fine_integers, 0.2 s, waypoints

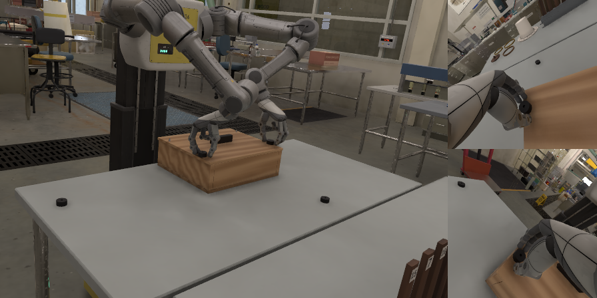R 552 -160 126, -2 0 -100, -95 -32 2, 34, tips 14 26 134, 26 76 136, 7 76 136, -11 44 71. L 549 165 126, 2 -1 -100, -95 -33 -1, 35, tips 14 -25 134, 25 -76 136, 7 -76 136, -11 -44 71. Base. Camera 1502 -965 529, -70 65 -30, 66 75 10
55190,-15977,12601,25434,-18189,-260,3396,1444,2560,13438,2571,7577,13574,657,7574,13587,-1058,4361,7102,54860,16521,12582,-25577,18232,-311,3503,1429,-2478,13448,2530,-7595,13565,683,-7606,13565,-1051,-4352,7111,0,0,0

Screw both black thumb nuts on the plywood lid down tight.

55190,-15977,12601,28551,-12479,-155,1770,1542,3150,13438,2574,6554,13580,657,6649,13594,-1060,4360,6994,54768,16429,12721,-28581,12526,-169,816,1593,-3370,13451,2532,-6573,13571,682,-6583,13571,-1050,-4351,7120,-63,1,8
